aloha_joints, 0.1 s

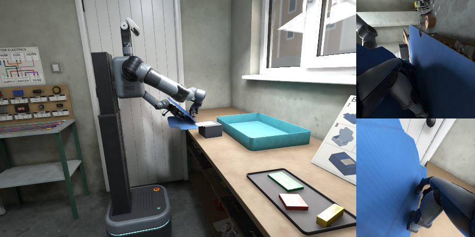R joints 56 14 -65 76 78 -56 -21, 492 165 830, -18 1 -98, 8 100 -1, 28, tips 17 15 108, 27 76 108, 6 44 75, -13 40 67. L joints -16 70 -40 123 29 6 -55, 428 202 817, 82 -11 -56, 8 99 -9, 72, tips 16 14 121, 29 -106 123, 6 -44 75, -13 -40 67. Torso joints 679. Base. Camera 125 -1329 1192, 16 96 -23, 98 -18 -6
[-0.283, 1.230, -0.692, 2.151, 0.500, 0.103, -0.966, 0.75, 0.016, 0.014, 0.121, 0.029, -0.106, 0.123, 0.006, -0.044, 0.075, -0.013, -0.040, 0.067, 0.970, 0.239, -1.135, 1.330, 1.363, -0.984, -0.375, 0.29, 0.017, 0.015, 0.108, 0.027, 0.076, 0.108, 0.006, 0.044, 0.075, -0.013, 0.040, 0.067, 0.679, 0.000, 0.000, 0.000]

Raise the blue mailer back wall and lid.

[-0.268, 1.222, -0.716, 2.125, 0.517, 0.113, -0.953, 0.60, 0.033, 0.010, 0.122, 0.028, -0.100, 0.125, 0.006, -0.044, 0.076, -0.013, -0.040, 0.066, 0.976, 0.173, -1.133, 1.226, 1.398, -0.981, -0.410, 0.31, 0.017, 0.015, 0.108, 0.027, 0.078, 0.109, 0.006, 0.043, 0.074, -0.013, 0.040, 0.067, 0.678, 0.000, 0.000, 0.000]
